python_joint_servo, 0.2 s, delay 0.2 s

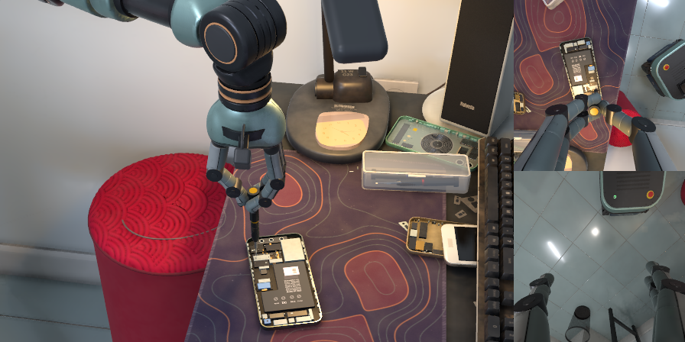R joints 4 0 104 0 -108 -90, 433 -237 65, 0 0 -100, 0 100 0, 126, tips 0 -75 146, 12 74 147, -12 74 147. L joints 19 46 71 43 -95 36, 476 564 123, 0 0 -100, -66 -76 0, 0, tips 0 6 145, 12 -6 146, -12 -4 146. Torso joints 750. Camera 1127 124 826, -63 44 -65, 58 81 -1
right.servo_j([0.067, -0.001, 1.814, -0.002, -1.881, -1.571])
right.gripper.move(0.126)
right.move_thumb(0.000, -0.075, 0.146)
right.move_index(0.012, 0.074, 0.147)
right.move_middle(-0.012, 0.074, 0.147)
left.servo_j([0.332, 0.806, 1.244, 0.756, -1.665, 0.621])
left.gripper.move(0.000)
left.move_thumb(0.000, 0.006, 0.145)
left.move_index(0.012, -0.006, 0.146)
left.move_middle(-0.012, -0.004, 0.146)
torso.move(0.750)

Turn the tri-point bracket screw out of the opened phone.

left.servo_j([0.313, 0.823, 1.256, 0.771, -1.662, -0.303])
left.move_thumb(0.000, 0.000, 0.142)
left.move_index(0.012, -0.001, 0.144)
left.move_middle(-0.012, -0.001, 0.144)
